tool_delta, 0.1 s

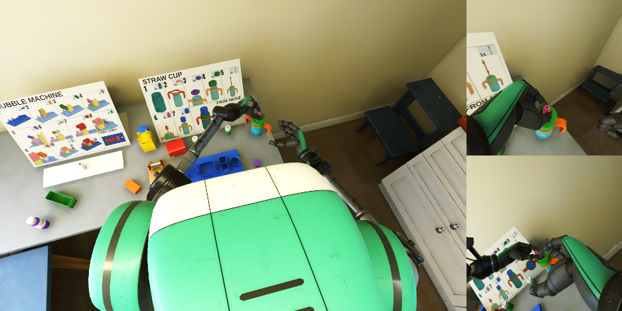R 173 866 523, -88 24 40, 41 1 91, 81, tips 15 -1 124, 21 95 125, 4 95 125, -13 95 122, -27 93 108. L 111 903 639, 64 77 -4, -8 1 -100, 3, tips 14 -35 124, 16 -61 125, 6 -45 62, -10 -43 56, -22 -42 51. Base. Camera 1849, 0 90 44, 100 0 0

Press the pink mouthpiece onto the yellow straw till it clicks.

R500500500500500500501t500500500i500500500m500500500r500500500l499503499 L498500503500500500501t500501500i500499500m500500501r500500500l500500500 B500500500
